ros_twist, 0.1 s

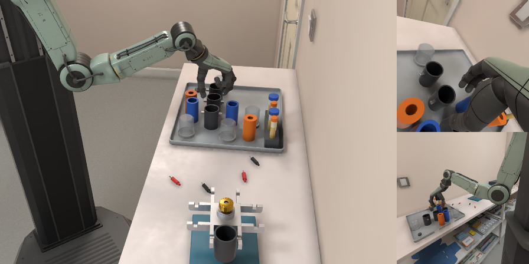R 254 522 122, 1 -1 -100, 10 99 -1, 62, tips 20 16 149, 31 97 150, 9 97 150, -13 49 79. Base. Camera 1317 -233 883, -68 44 -58, 54 84 0

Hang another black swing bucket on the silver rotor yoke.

twist: {linear: {x: -0.088, y: 0.053, z: -0.015}, angular: {x: -0.01, y: 0.01, z: 0.21}}
gripper: {position: 0.062}
thumb: {thumb_x: 0.000, thumb_y: 0.000, thumb_z: 0.000}
index: {index_x: 0.000, index_y: 0.000, index_z: 0.000}
middle: {middle_x: 0.000, middle_y: 0.000, middle_z: 0.000}
ring: {ring_x: 0.000, ring_y: 0.000, ring_z: 0.000}
cmd_vel: {linear: {x: 0.000, y: 0.000}, angular: {z: 0.00}}
